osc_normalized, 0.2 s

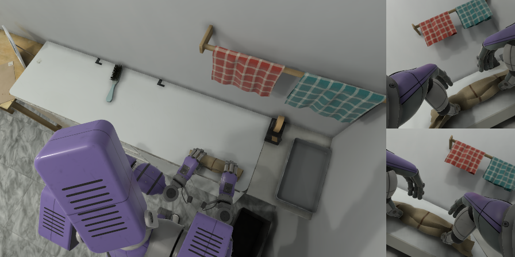R 381 -151 835, 66 21 -72, 74 -1 67, 50, tips 15 14 124, 21 79 125, 4 79 125, -13 80 122. L 381 -33 837, 65 -23 -72, -74 1 -67, 50, tips 15 -15 124, 21 -79 125, 4 -80 125, -13 -80 122. Base. Camera 144 -190 1965, 30 21 -93, 39 -92 -8

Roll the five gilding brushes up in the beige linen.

[0.023, 0.000, 0.017, 0.000, 0.000, 0.000, -0.04, 0.000, 0.000, 0.000, 0.000, 0.000, 0.000, 0.000, 0.000, 0.000, 0.000, 0.000, 0.000, 0.027, 0.001, 0.016, 0.000, 0.000, 0.000, -0.04, 0.000, 0.000, 0.000, 0.000, 0.000, 0.000, 0.000, 0.000, 0.000, 0.000, 0.000, 0.000, 0.000, 0.000, 0.000]
